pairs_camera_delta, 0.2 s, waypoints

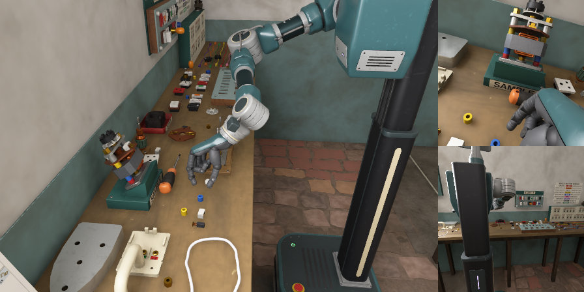R -45 94 870, -10 98 16, -96 -14 25, 14, tips 15 26 124, 15 67 125, 6 43 74, -10 41 66, -21 39 59. Base. Camera 1375, 0 -86 -51

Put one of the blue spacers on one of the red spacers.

position x=-1 y=+10 z=+2 rotation rx=+0.0 ry=+0.1 rz=+0.0 grip=+1 thumb thumb_x=+0 thumb_y=+1 thumb_z=+0 index index_x=+0 index_y=-1 index_z=+0 middle middle_x=+0 middle_y=+0 middle_z=-1 ring ring_x=+0 ring_y=+0 ring_z=+0 little little_x=+0 little_y=+0 little_z=+0 | base forward=+0 left=+0 turn_left=+0.0
